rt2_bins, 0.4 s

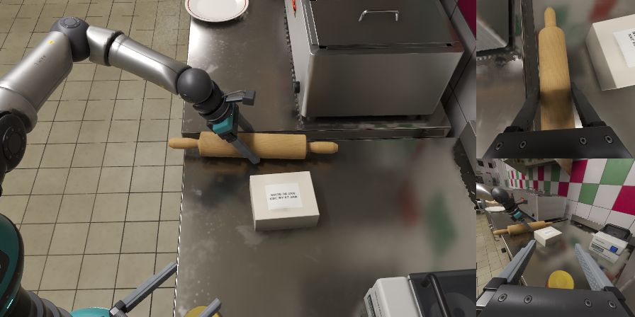R 382 23 179, 52 83 -22, 85 -53 2, 80. L 431 431 24, 53 6 -84, 11 -99 -1, 56. Camera 493 -213 829, -9 60 -80, 99 14 -1

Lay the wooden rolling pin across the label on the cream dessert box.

0 128 128 128 128 128 128 0 135 116 166 128 128 128 108
